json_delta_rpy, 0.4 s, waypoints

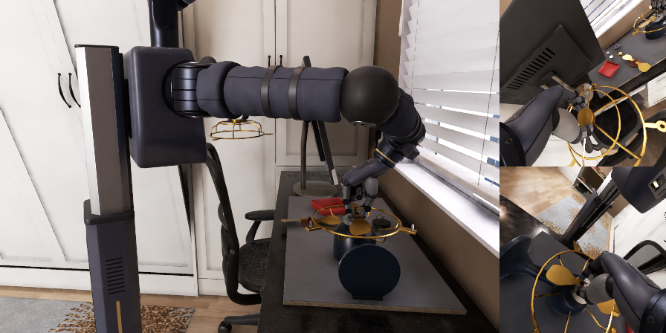R 453 -307 144, 0 0 -100, -83 56 0, 1, tips 15 36 124, 16 59 125, 6 45 63, -10 42 56, -22 42 51. L 405 322 325, 0 0 -100, -87 49 1, 33, tips 15 -24 124, 23 -71 126, 7 -72 125, -10 -43 56, -22 -42 51. Base. Camera -117 -932 454, 41 88 -23, 91 -42 -2

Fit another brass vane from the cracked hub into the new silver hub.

{"right": {"position": {"x": -0.5, "y": -1.0, "z": -6.5}, "grip": 0.00, "thumb": {"thumb_x": 2.0, "thumb_y": 13.8, "thumb_z": -4.7}, "index": {"index_x": 2.2, "index_y": -12.9, "index_z": -4.2}, "middle": {"middle_x": 0.0, "middle_y": 0.0, "middle_z": -0.1}, "ring": {"ring_x": -0.5, "ring_y": -0.6, "ring_z": 0.7}, "little": {"little_x": 0.3, "little_y": 0.0, "little_z": -0.2}}, "left": {"position": {"x": -0.2, "y": -0.3, "z": 0.5}, "grip": 0.19, "thumb": {"thumb_x": 2.5, "thumb_y": -19.0, "thumb_z": -5.0}, "index": {"index_x": 1.0, "index_y": 9.6, "index_z": -2.1}, "middle": {"middle_x": -2.0, "middle_y": 10.1, "middle_z": -4.1}, "ring": {"ring_x": -0.1, "ring_y": -0.3, "ring_z": -0.2}, "little": {"little_x": 0.4, "little_y": 0.0, "little_z": 0.0}}}
